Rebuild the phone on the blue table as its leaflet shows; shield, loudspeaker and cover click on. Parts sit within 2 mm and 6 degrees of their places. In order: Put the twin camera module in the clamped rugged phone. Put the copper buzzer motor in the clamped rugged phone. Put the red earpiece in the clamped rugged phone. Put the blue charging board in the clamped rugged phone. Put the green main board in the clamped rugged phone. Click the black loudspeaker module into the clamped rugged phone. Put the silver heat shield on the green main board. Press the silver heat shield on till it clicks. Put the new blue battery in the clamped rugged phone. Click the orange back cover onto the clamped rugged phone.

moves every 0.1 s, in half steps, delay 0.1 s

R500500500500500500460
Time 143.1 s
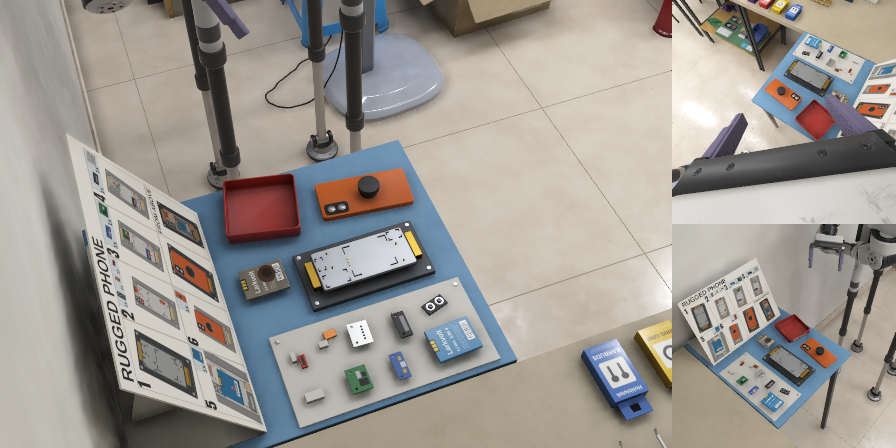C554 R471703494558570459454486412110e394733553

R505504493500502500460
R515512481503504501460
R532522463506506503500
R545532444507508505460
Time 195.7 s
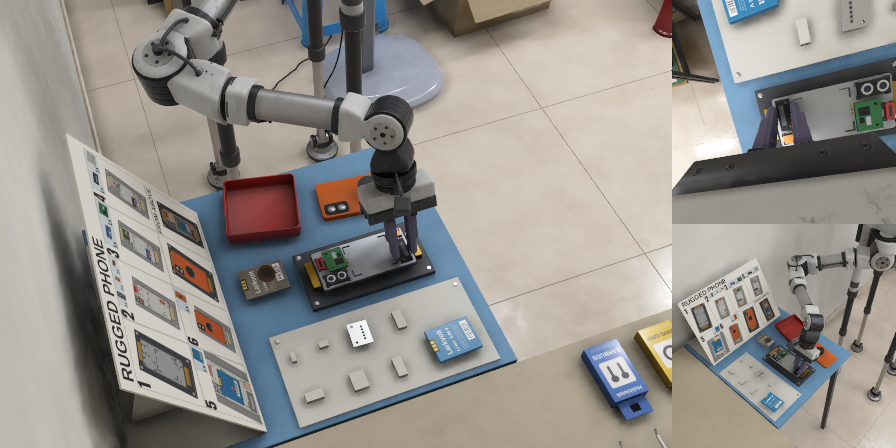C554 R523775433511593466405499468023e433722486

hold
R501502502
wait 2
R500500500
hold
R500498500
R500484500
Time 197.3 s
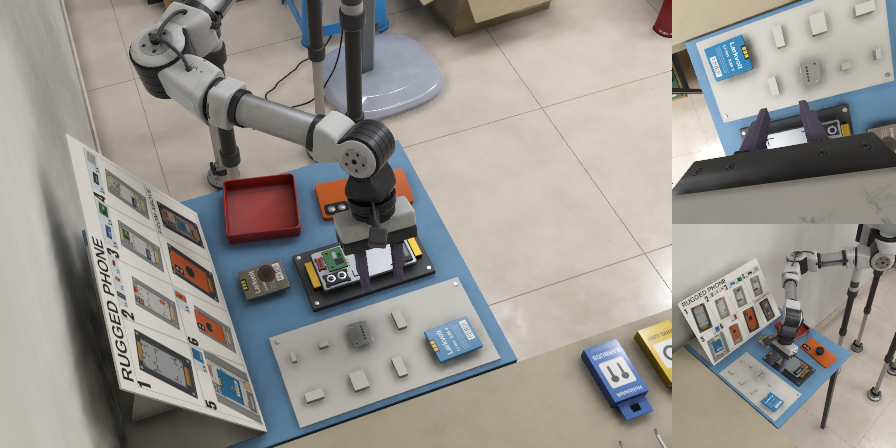C554 R513767412510594467404499471044e433717485

R462510420
R475526448
R486538474500502500500
R496536493
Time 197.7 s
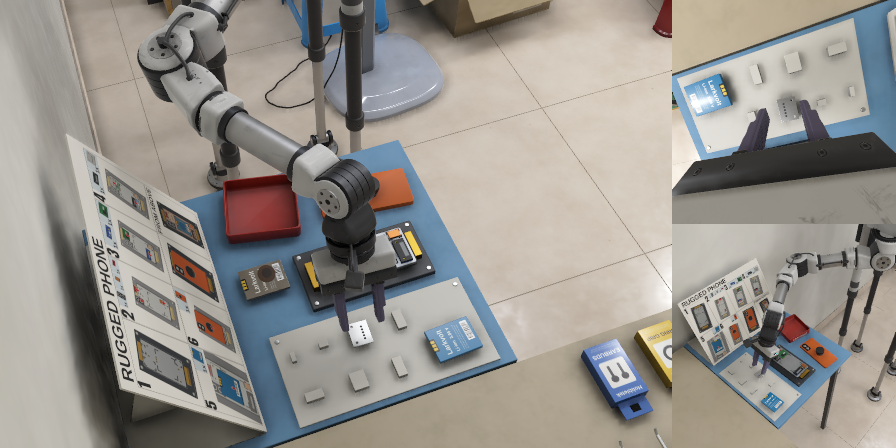C554 R505772399509594466404499473044e437718483

R501522497
R501510502
hold
hold
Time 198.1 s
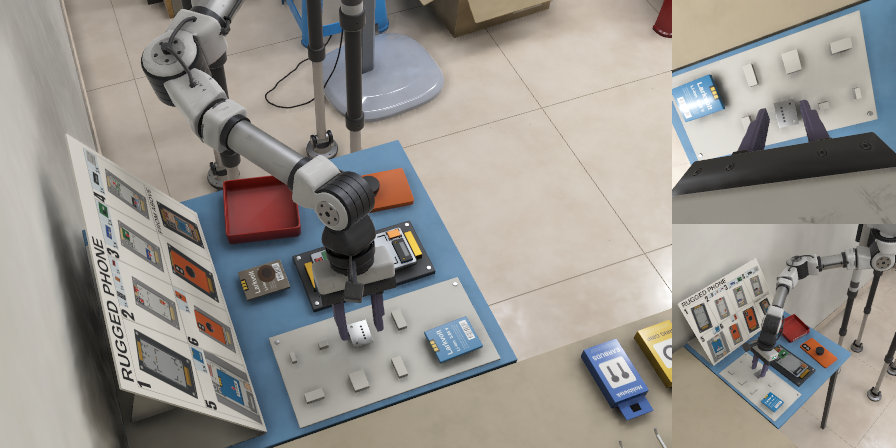C554 R505775398509594466404499474044e437720483

hold
R499510498499498498500
R499520498
R500522500
R502516499
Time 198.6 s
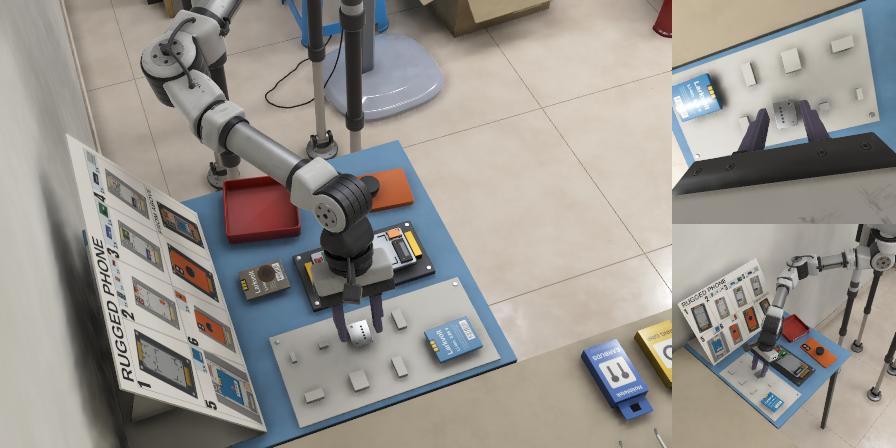C554 R505777398510594466404500473044e437721484

R502508499
R500504500
hold
R500500500500500500484
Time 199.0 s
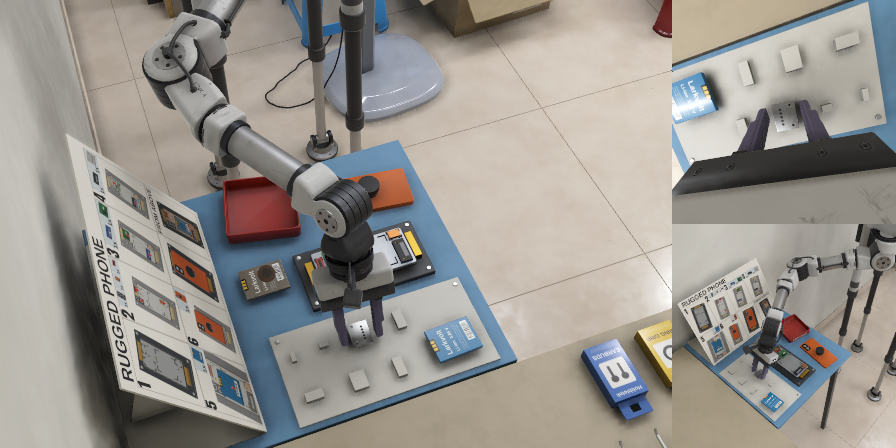C554 R505779398510594466404500473044e437722484

hold
R500500500
hold
hold
hold
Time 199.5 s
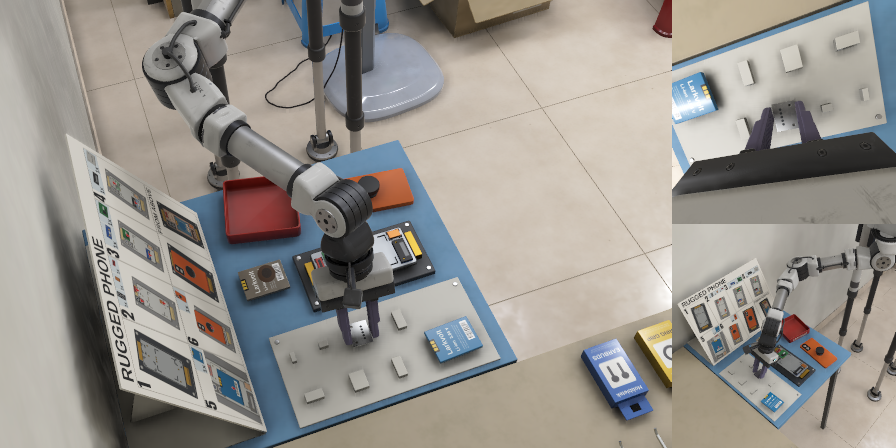C554 R505779398510594466404500473031e437722484

hold
R500500500500500500496
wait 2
R500482500
R497462504
R492442523498498501500
R485440549
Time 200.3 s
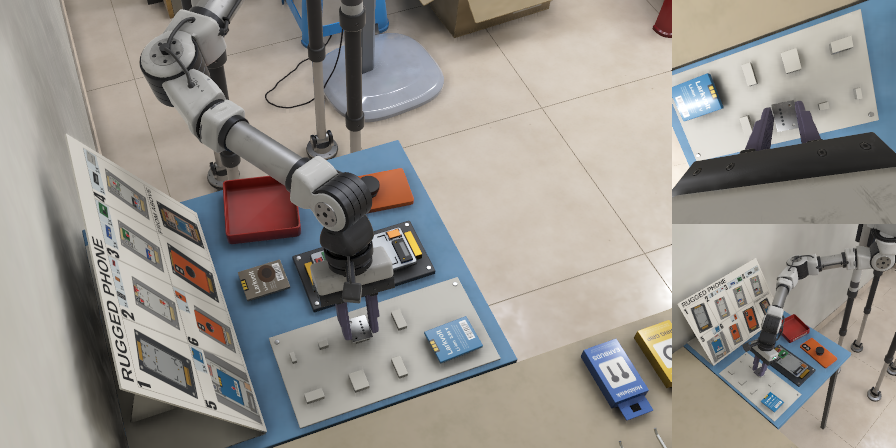C554 R505773400510593465404500472031e435719484

R476458578501496502500
R471484599503496501500
R469500607502496499500e429514558
R469506605502496499500
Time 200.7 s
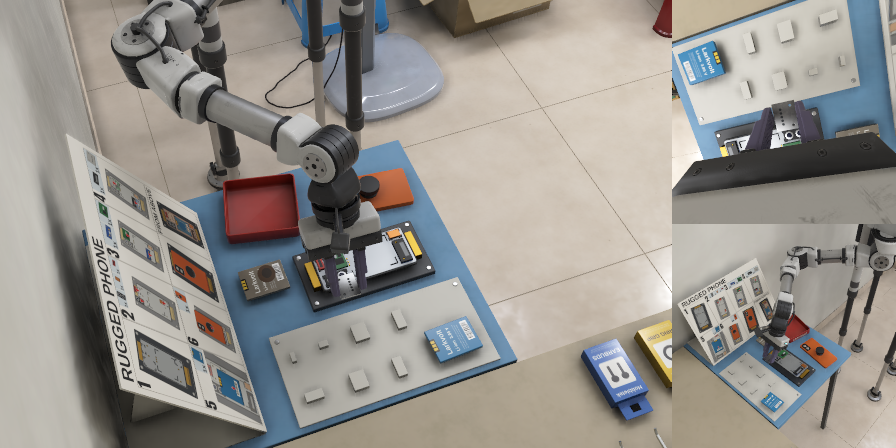C554 R499767418510593465405499470031e422718493

R476516583503496501500
R486528555503496501500
R493530526
R498524510
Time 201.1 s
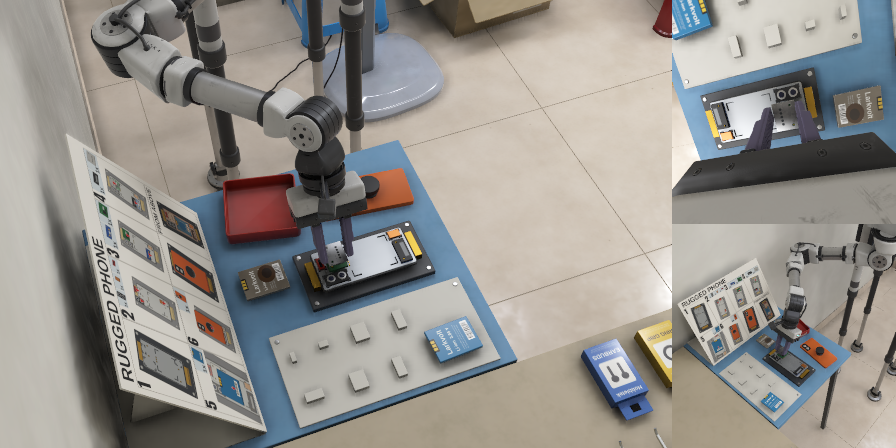C554 R496772430510594466405499468031e415721500

hold
R500504500
hold
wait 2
R500502500
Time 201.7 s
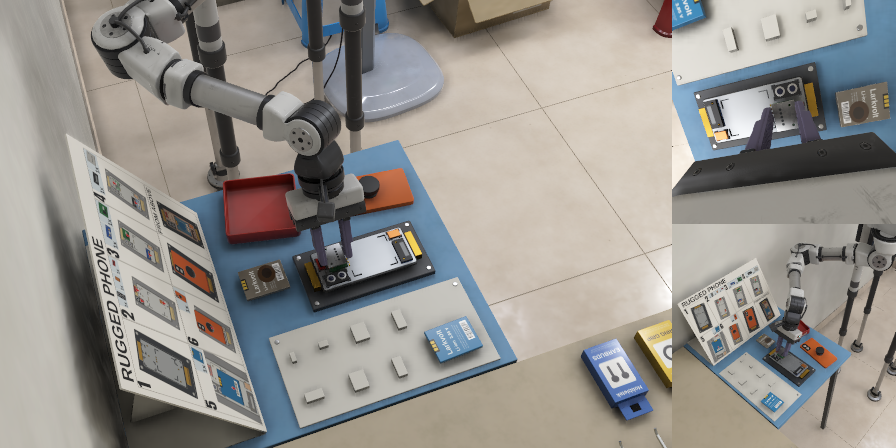C554 R496773430510594466405499468031e415721501

R500504500
R500506500
R500506500
R500508500
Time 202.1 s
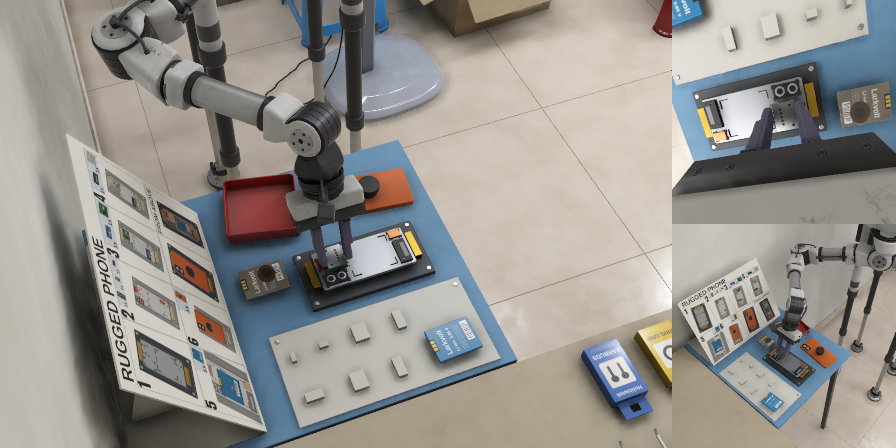C554 R496774430510594466405499468031e415722501

R500508500
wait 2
R500502500500500500510
R500502500500500500504
hold
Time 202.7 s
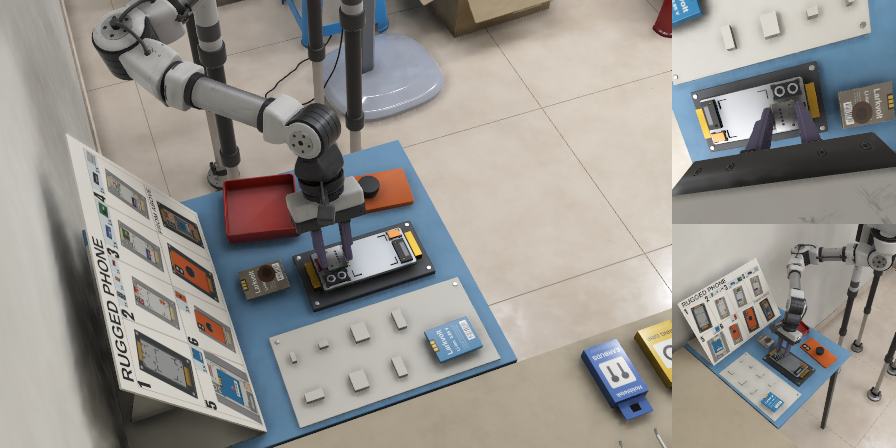C554 R496775430511594466405499468031e415722501

hold
R500500500
R501494497
R501490497
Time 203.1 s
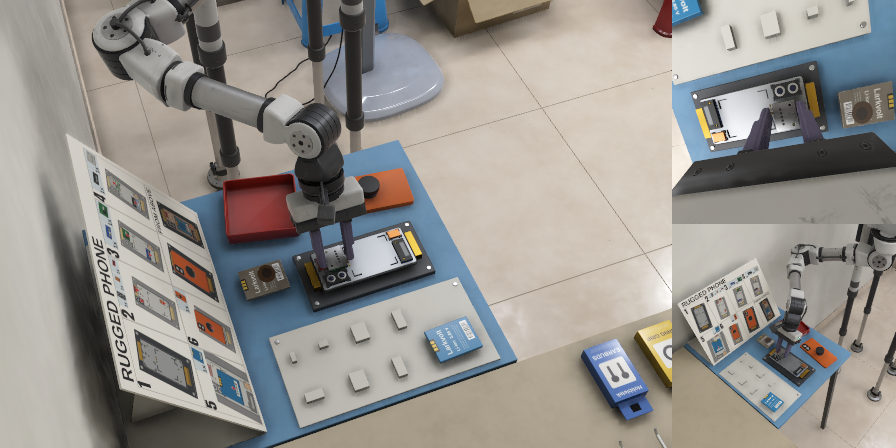C554 R496775430511594466405499468035e415722501

hold
hold
R500500500
hold
R500500500500500500481
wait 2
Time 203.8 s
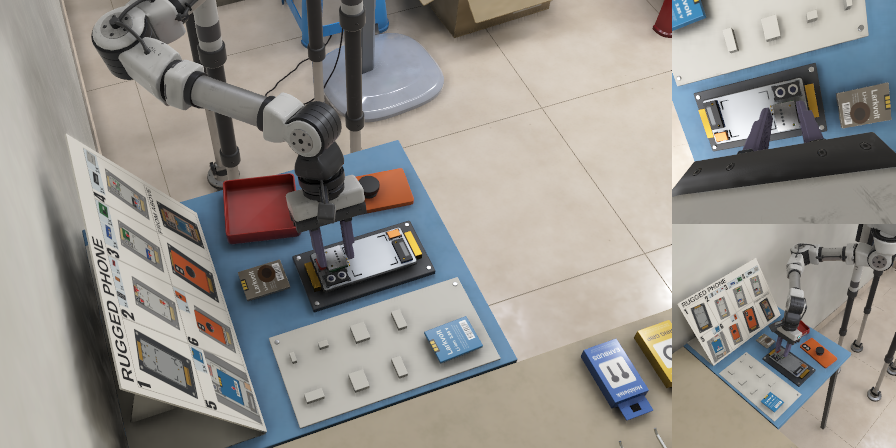C554 R496773430511594466405499468035e415722501

hold
hold
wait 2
R500506500
R500514500
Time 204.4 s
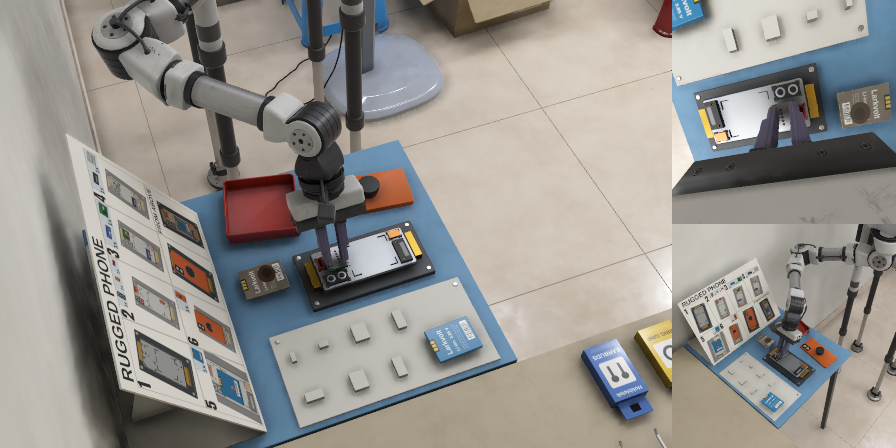C554 R496773430511594466405499468016e415722501

R500518500
R500520500
hold
R500520500
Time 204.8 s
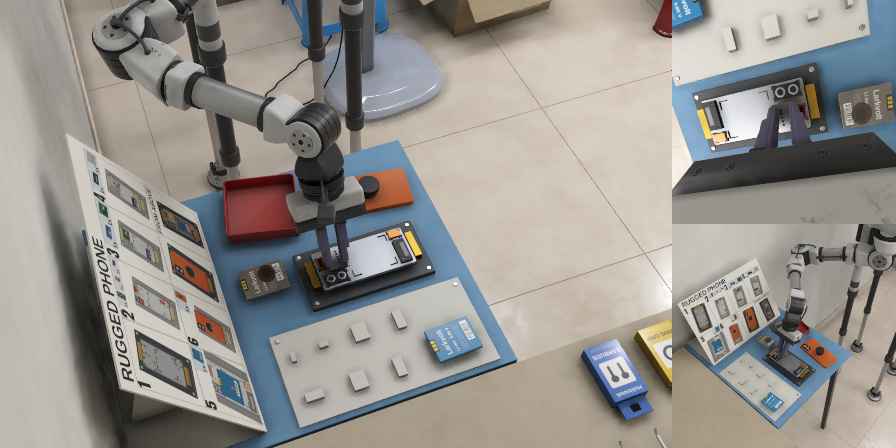C554 R496774430511593466405499468016e415723501

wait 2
R500506500
R500490500503502501500
R504472495501510502500
R513456486500520500540
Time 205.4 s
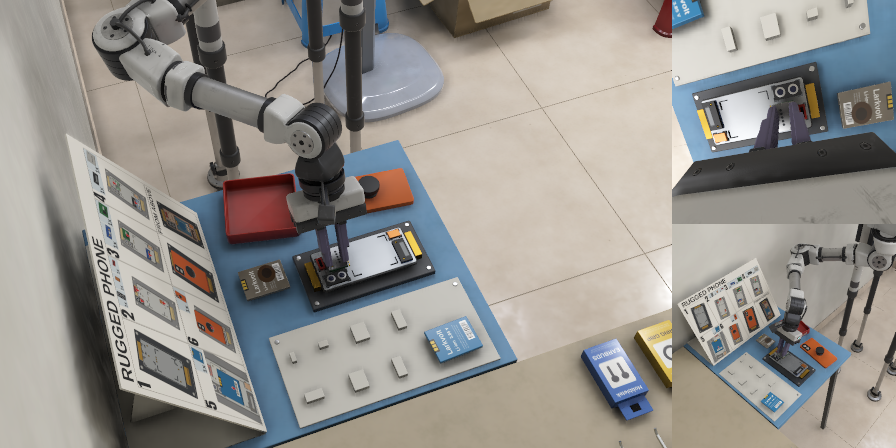C554 R496773430510594466405499469016e415722501

R535466468500542500540
R555484450500560500540
R572498439500570500540
R579500435498574501540
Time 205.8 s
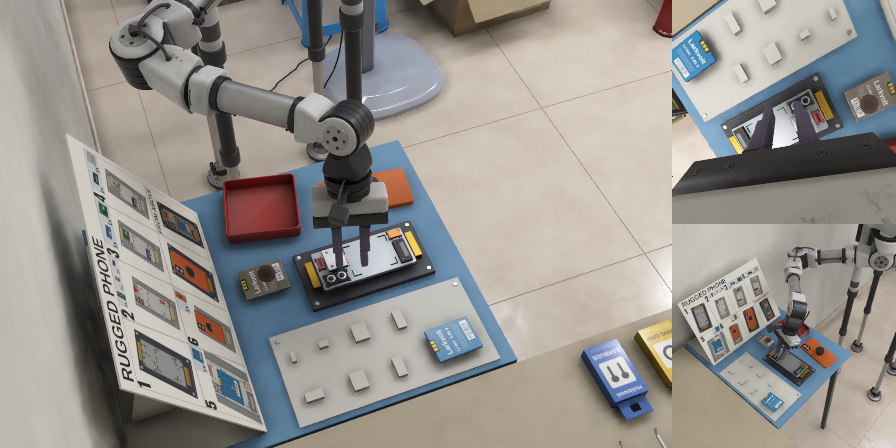C554 R504768422499593465400499500035e424719491

R582500432498574501500
R583500431498574501500
R582500432498574501500
R581500435498574501500
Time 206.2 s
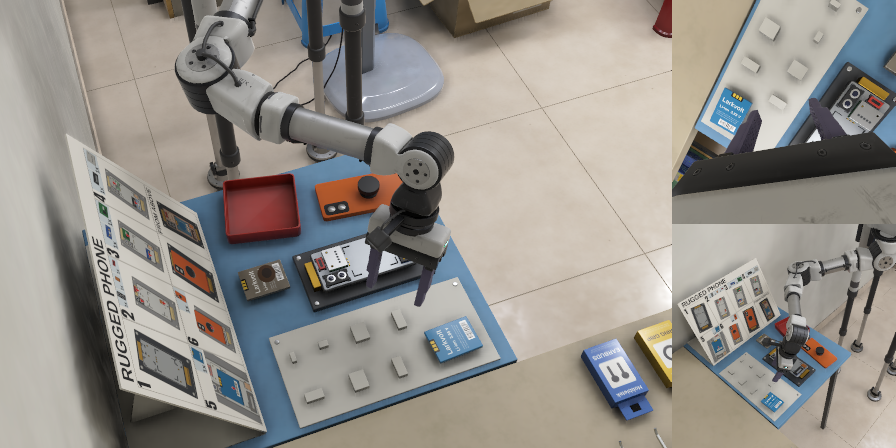C554 R523767407479593471417499555067e459717474

R573500441496568502500
R566502449496562502500
R551512459496554502500
R535528472497546499500
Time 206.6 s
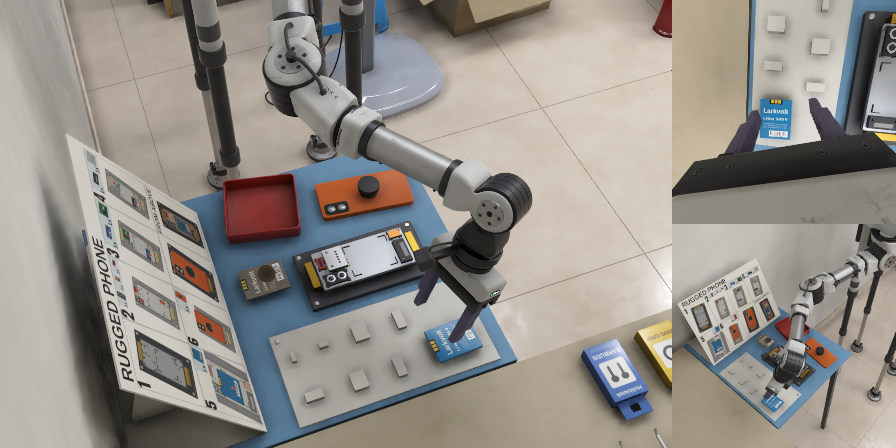C554 R537768398468593482449499586067e492714473

R517538484497534499500
R505532493498518501500
R501518497498506501500
hold
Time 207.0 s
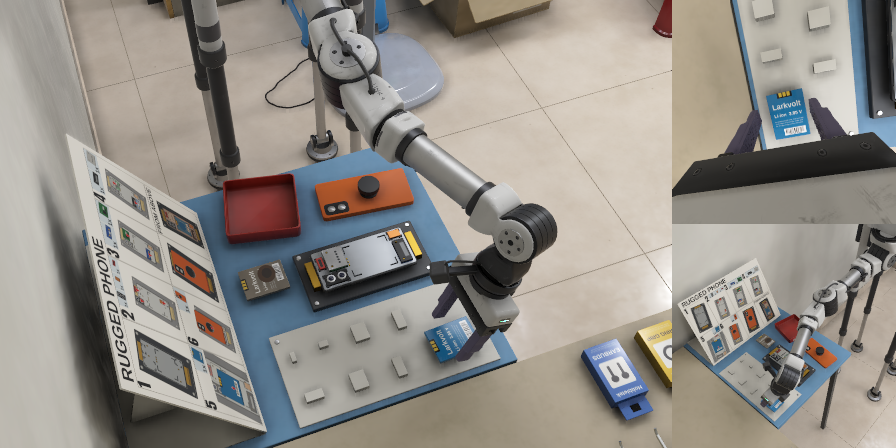C554 R539774396465593487464499593067e504715475

hold
hold
R502508504
R504516507501502497500
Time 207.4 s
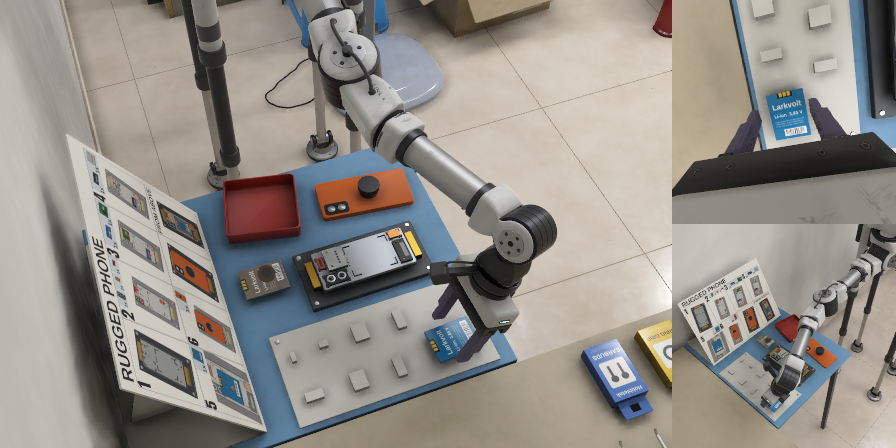C554 R539775396465593487463500593067e504715475

R503518505
R502514504
R501512502
R500512500
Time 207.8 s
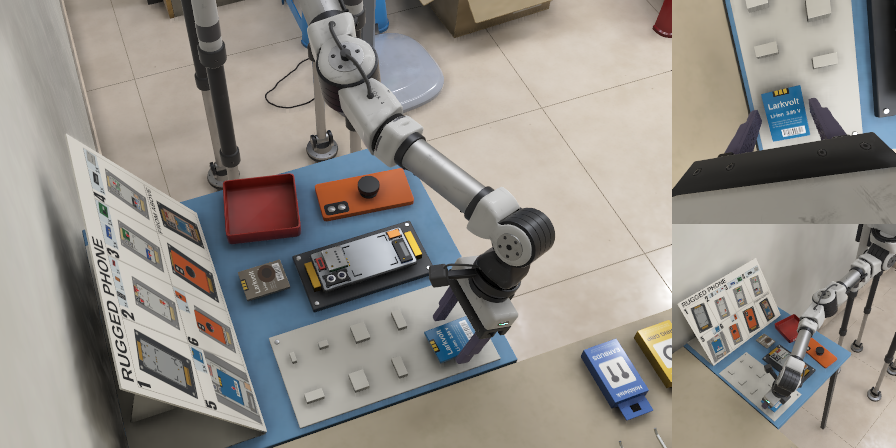C554 R540778397466593487464500593067e503717475

hold
hold
hold
R500500500500500500482
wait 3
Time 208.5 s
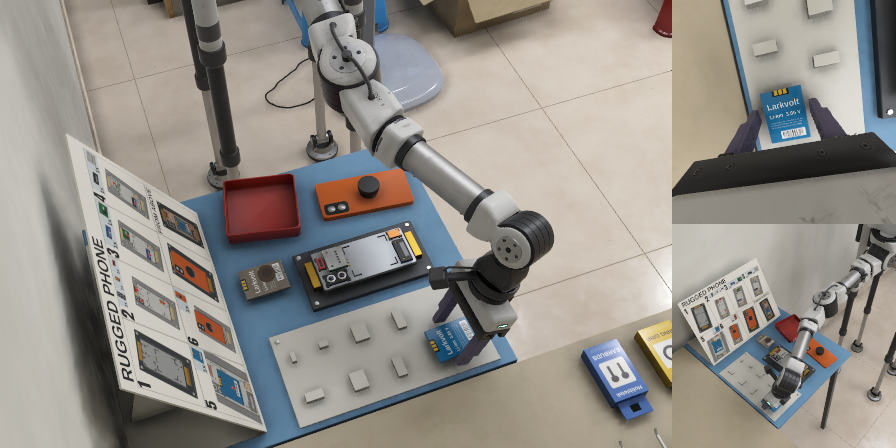C554 R539779397466593487464500593067e504717476

hold
hold
hold
R500500500500500500493
R500500500500500500504
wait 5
R500480500
R497460504
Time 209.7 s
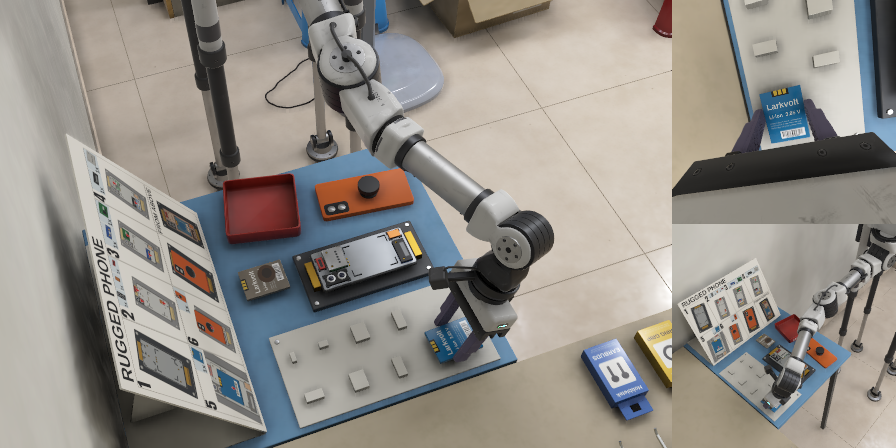C554 R539779397466593487464500593055e504717476

R483442520
R463442545
R441460568502502499500
R429482583e361506494
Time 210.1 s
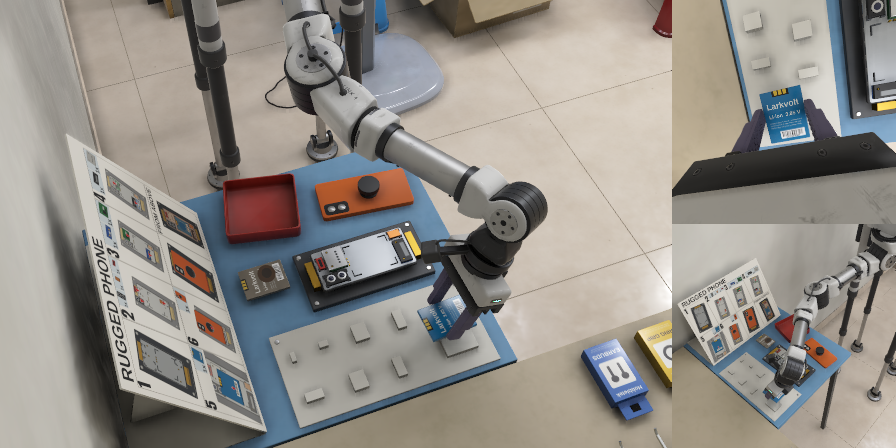C554 R533767404466593486464501593055e485715472

R422498591503504501500e363482502
R421502594e376458509
R421504594503504501500e386440515
R425504590504504500500e402432520
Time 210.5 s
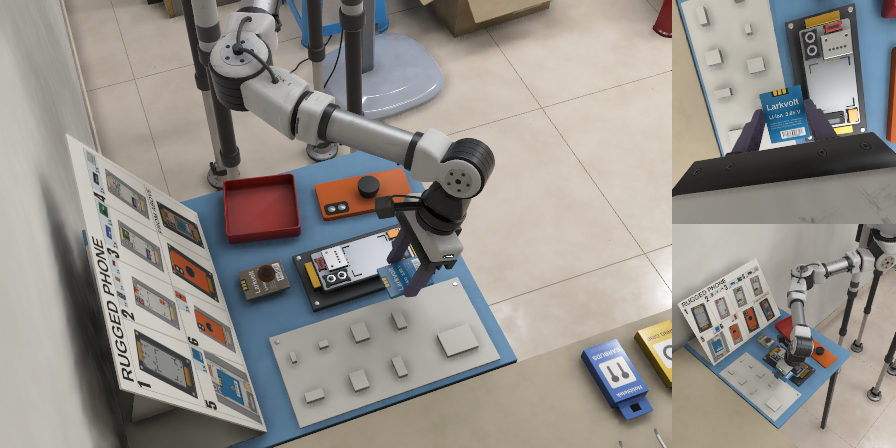C554 R520767420465593486465501594055e464712473

R437516574
R456518550503504501500
R478526527
R491520509
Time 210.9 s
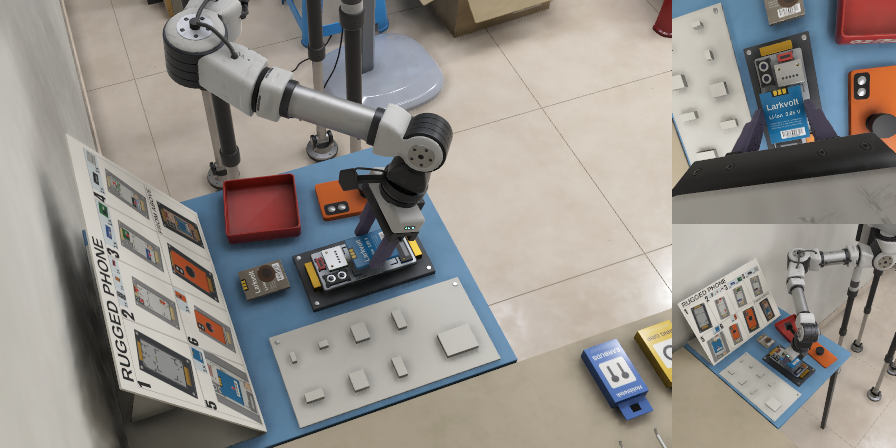C554 R508770433465593488468500595055e448704477

R498512501
hold
hold
R502502499
R504504498
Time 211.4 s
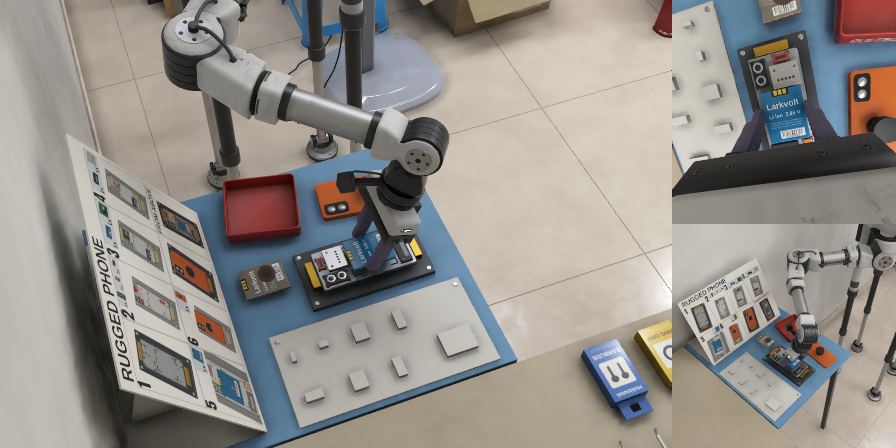C554 R508772433465593488468500595055e447706477

R502508499
R500508500
R500508500
R500508500
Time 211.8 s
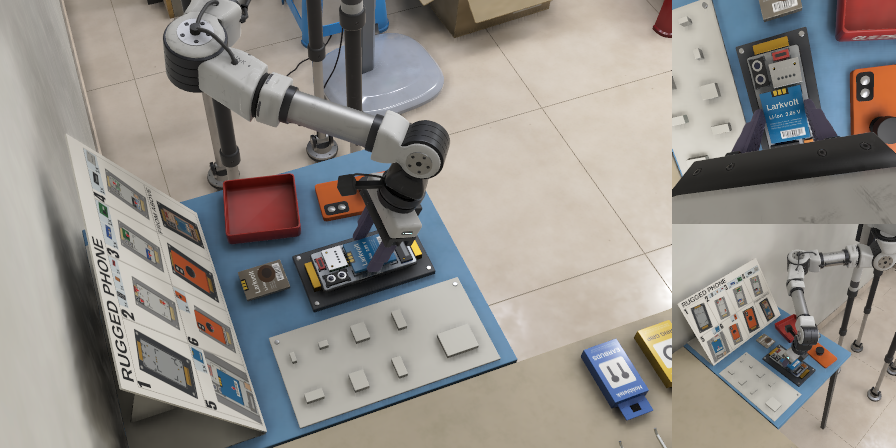C554 R508774433465593488468500595055e448706477

R500510500
R500510500
hold
hold
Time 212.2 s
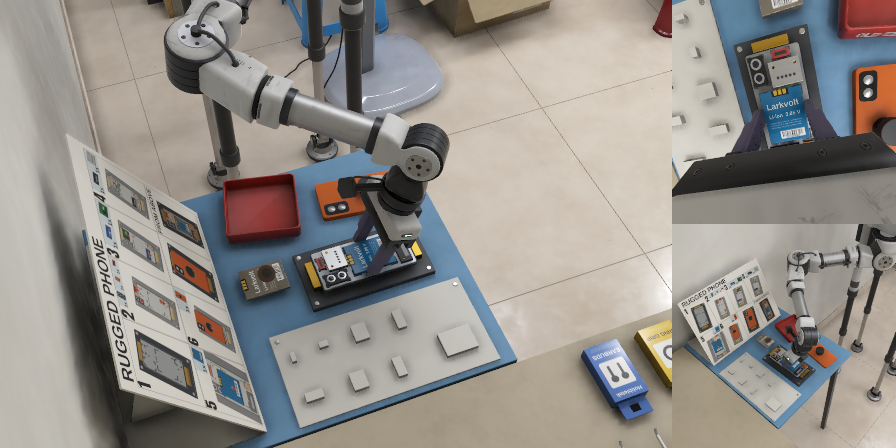C554 R508775433465593488468500595055e448707477

R500500500
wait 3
R500500500500500500510
R500500500500500500504
hold
hold
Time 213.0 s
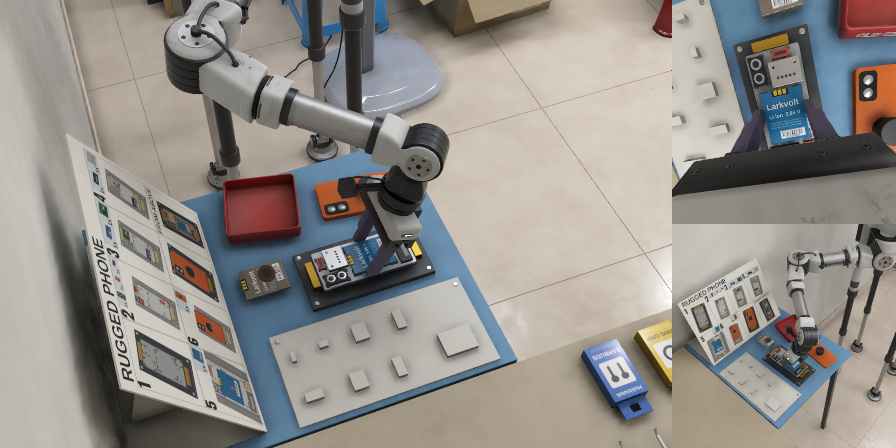C554 R508775433465593488468500595063e448707477

hold
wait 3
R500488500500498500500
R501474502500494500500
R499462512500484500500
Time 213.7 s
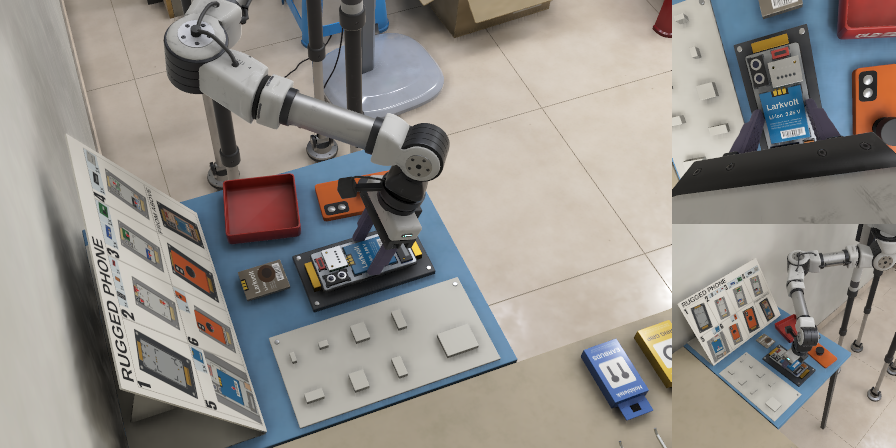C554 R508774433465593488467500595059e448707477

R500460530502472499491
R502472555503454496500
R505486577503438496500
R505498590504430498500
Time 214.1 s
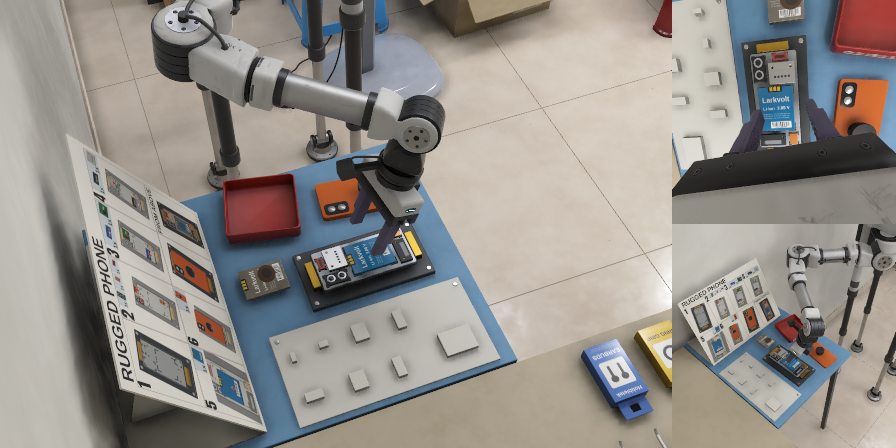C554 R509767439468593482450500587059e442702479

R505500595505428497500
R506502596505428497500
R504504593505430497500
R505508577505438497500
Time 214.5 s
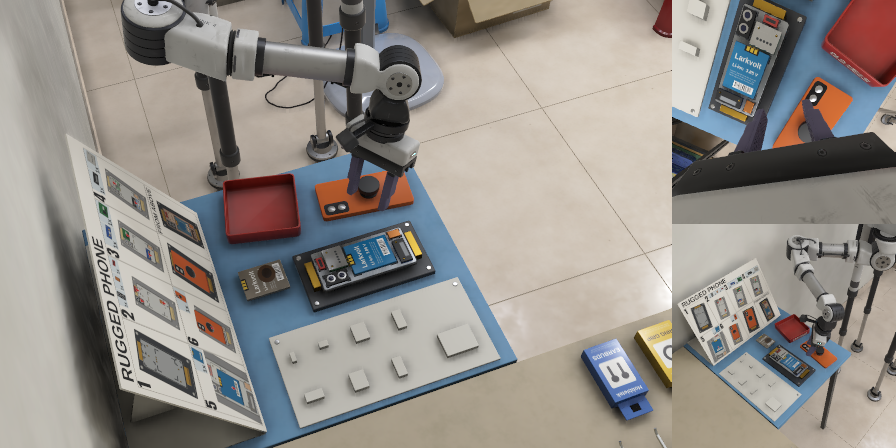C554 R510767457482594471414499552050e432699485

R504514554504448498500
R504518529502468499500
R502518512502484499500
R501510502
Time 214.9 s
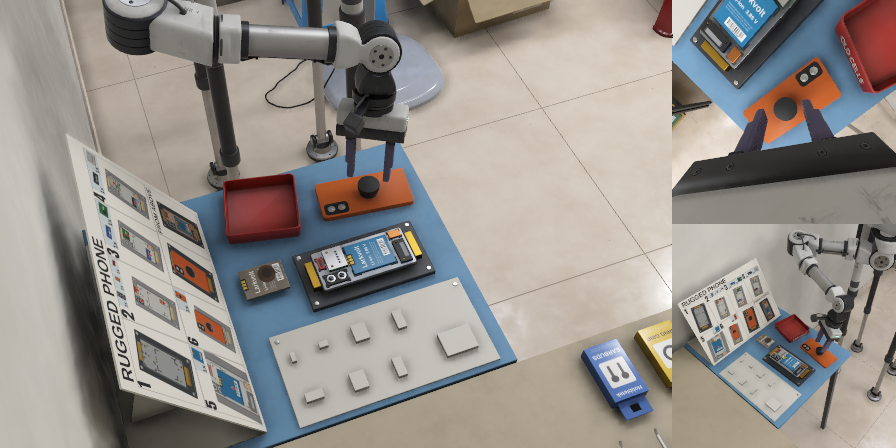C554 R510770469493595469401499517050e425699489

hold
hold
hold
R499510498
R498520496
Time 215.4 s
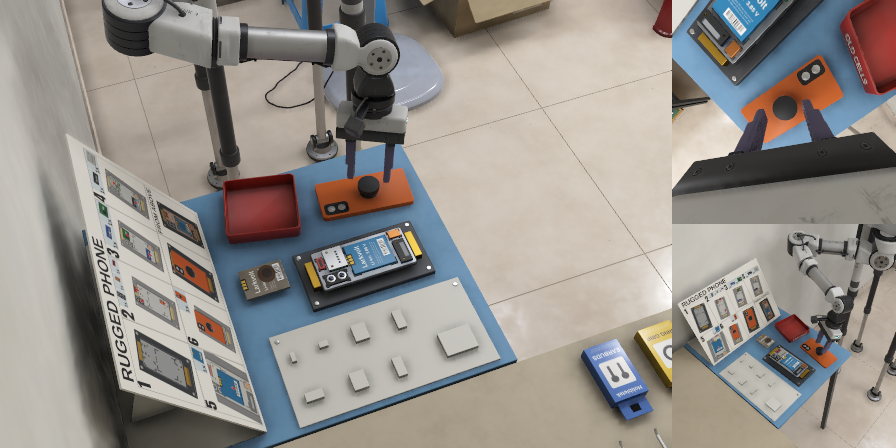C554 R510771469494595469401499515050e425700490

R498526496497500499500
R499524498
R500522500500500500500
R502520499
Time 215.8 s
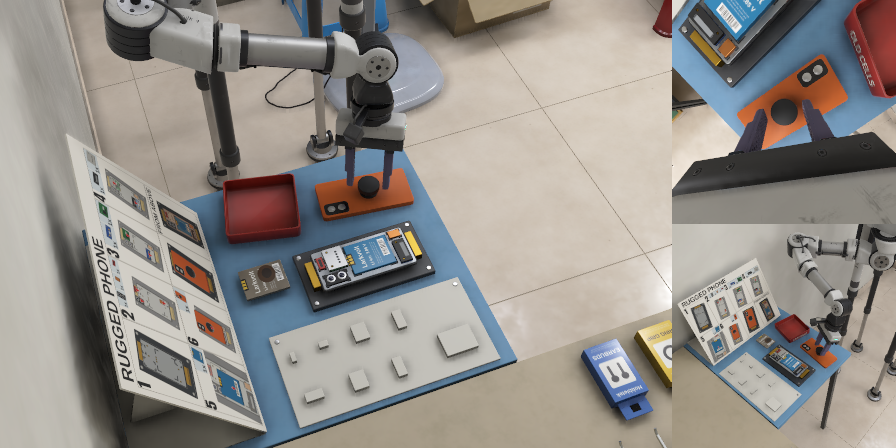C554 R510776469494595468401499516050e425702490

R502514499
R500506500
hold
R500500500500500500479
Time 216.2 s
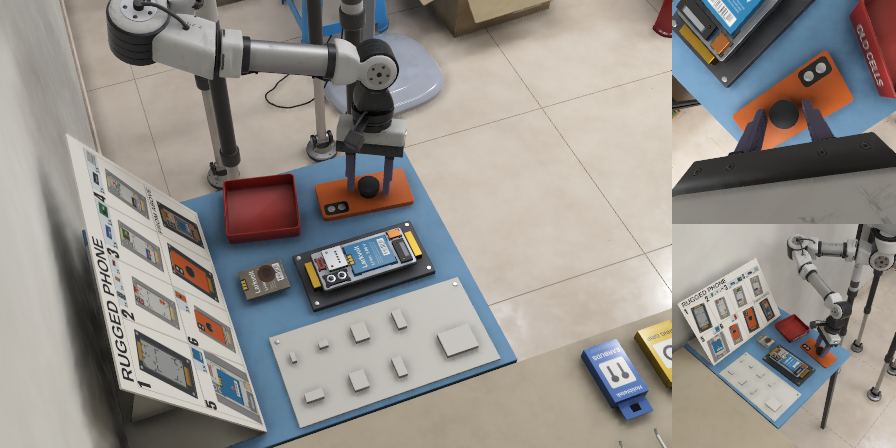C554 R510778469494595469401499516050e425704489

R500500500
hold
hold
hold
hold
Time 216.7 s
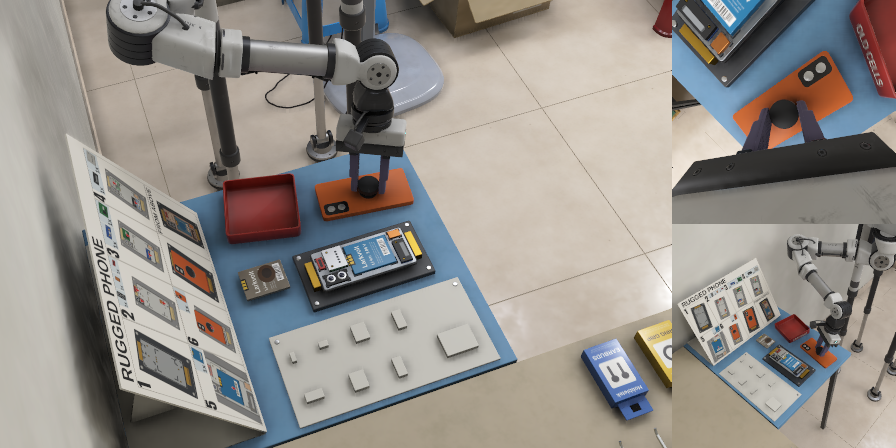C554 R510778469494595469401499516036e425704489

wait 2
R500482500500500500490
R499464498
R498440492500498500500
R498428479
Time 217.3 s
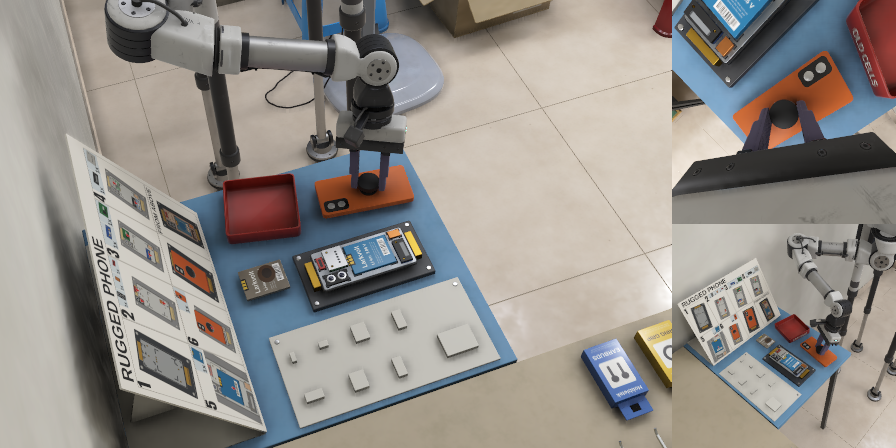C554 R510775468494595469401499516036e425702489

R499440446500496500500
R498468415500492500500
R497490397500490500500
R496498394498490501500
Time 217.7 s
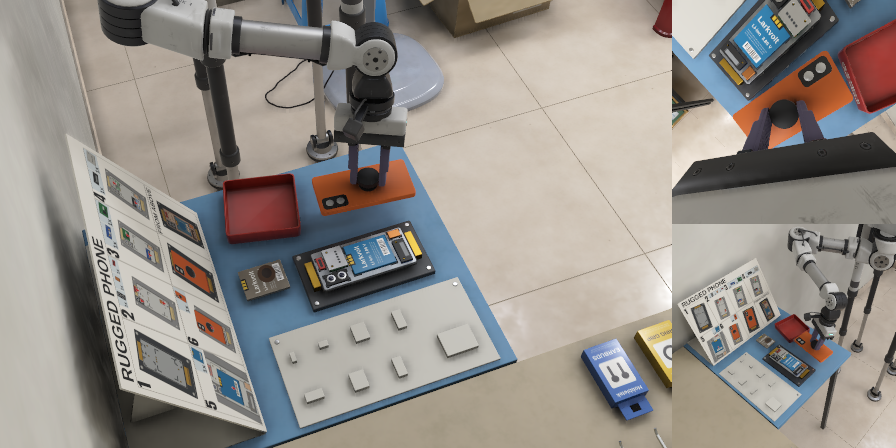C554 R510764456496595469401499511036e424696490

R497502395498492501500
R497506404500492500500
R498518428500494500500
R498528458497494499500
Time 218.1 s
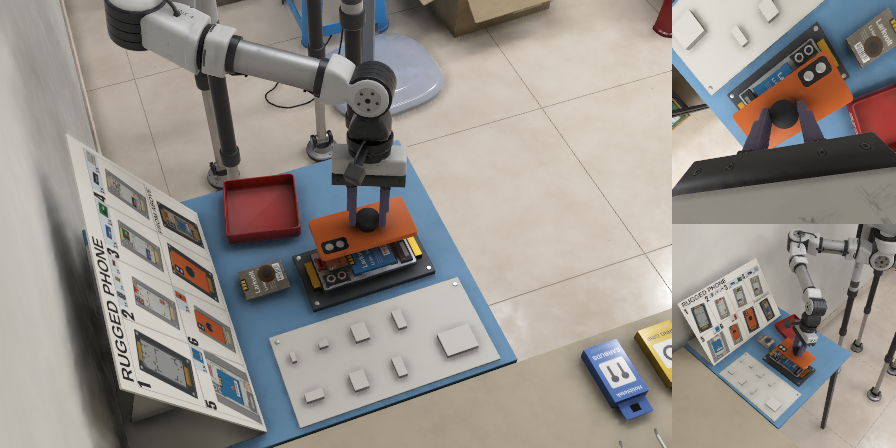C554 R509764436497595470400499505036e428697488

R500528482
R500520496
R500510500500500500500
hold
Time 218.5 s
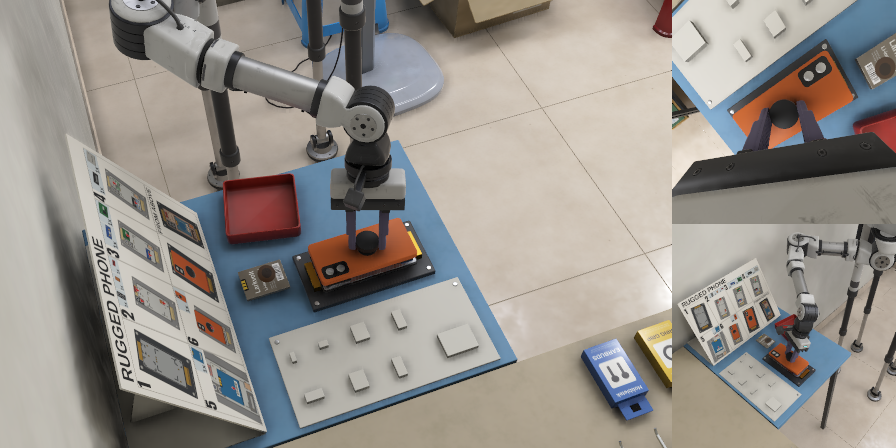C554 R509769433498595469400499504036e428700487

R500500500
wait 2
R502502499
R502504499
R502508499502502499500
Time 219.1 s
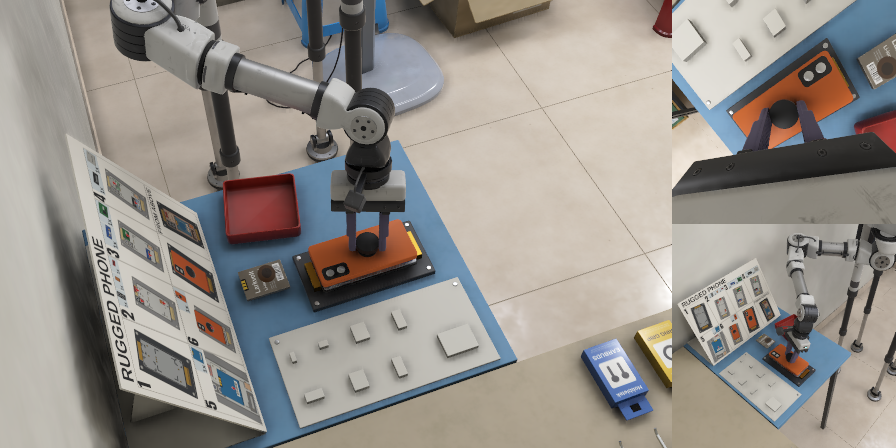C554 R509769433498595469400499504036e428700487

R502508499
R500508500
R500508500
R498508501
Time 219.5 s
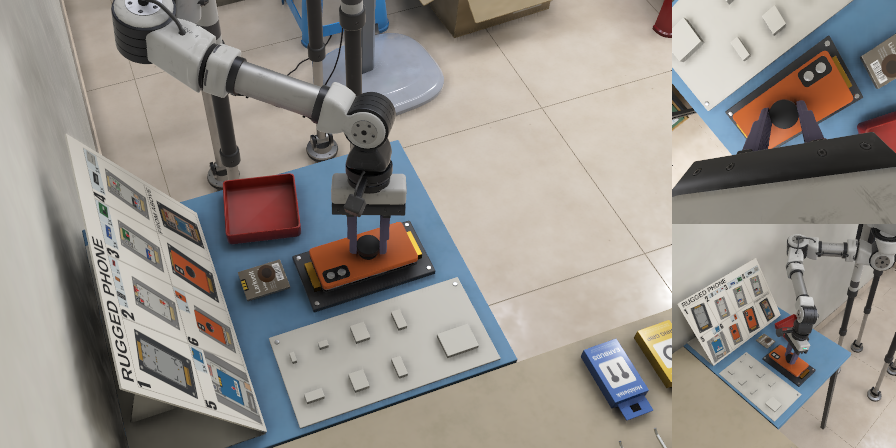C554 R509771432498595470400499504036e429701487

R500508500
hold
hold
R500510500
R500514500
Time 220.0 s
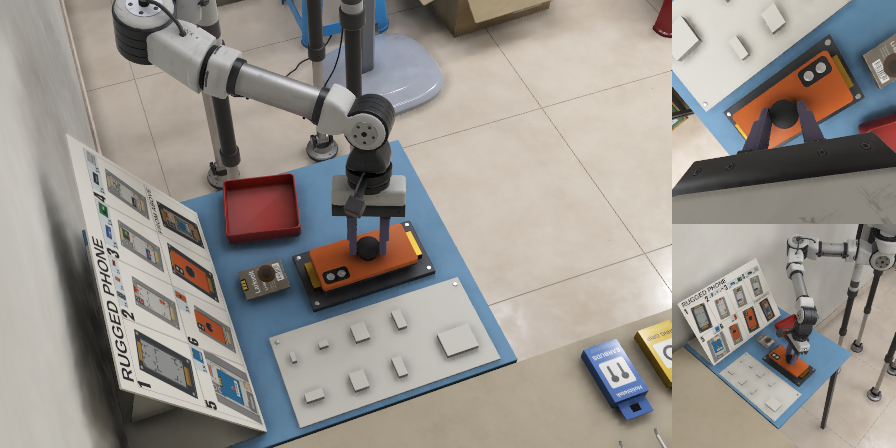C554 R509772432498595469400499504036e429701487

R500520500
R500526500
hold
R500526500503500501500
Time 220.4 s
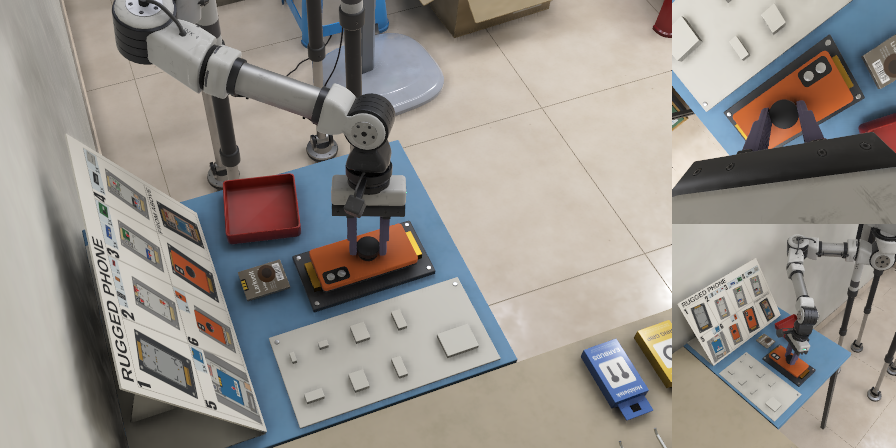C554 R509772432498595468400499504036e429702487

hold
hold
R500516500
R500510500
R500502500
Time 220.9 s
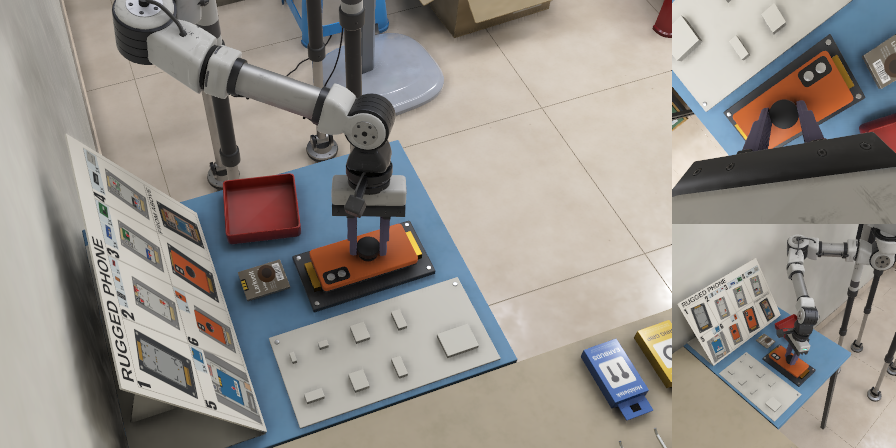C554 R509772432498595469400499504036e429702487

R500498500
R500496500
hold
hold
R500500500
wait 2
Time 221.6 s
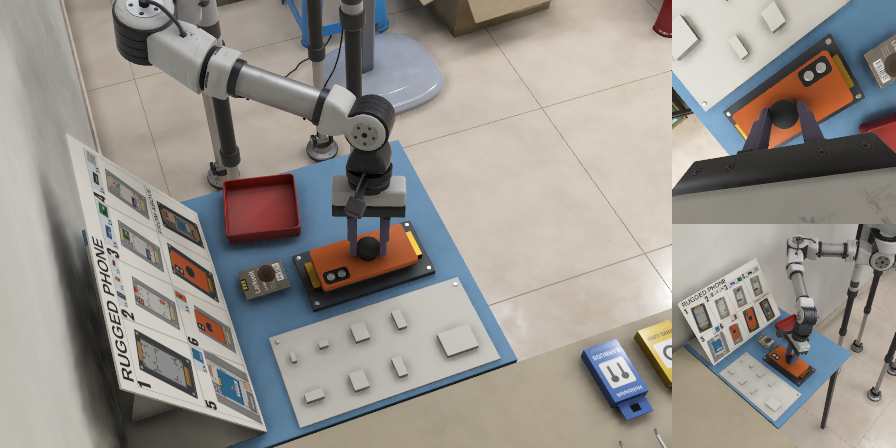C554 R509772432498595470400499504036e429702487

hold
R500500500500500500512
hold
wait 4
R500494500
